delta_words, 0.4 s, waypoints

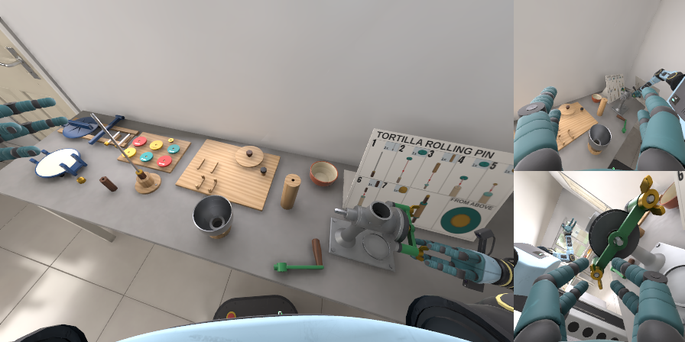R 408 493 125, -96 0 29, 15 84 51, 29, tips 20 -21 130, 19 24 131, -19 24 131, -19 -24 131. L -370 210 260, 91 7 40, 40 -26 -88, 112, tips 19 66 131, 19 -66 131, -19 -66 131, -19 66 131. Base. Camera 1442, 0 80 61, 100 0 0

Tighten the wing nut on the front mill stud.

R left 3 up 2 near 3 tipaway 1 open 8t499495501i500503500m500502501r500499500 L left 2 near 2 tipaway 0 B500500500
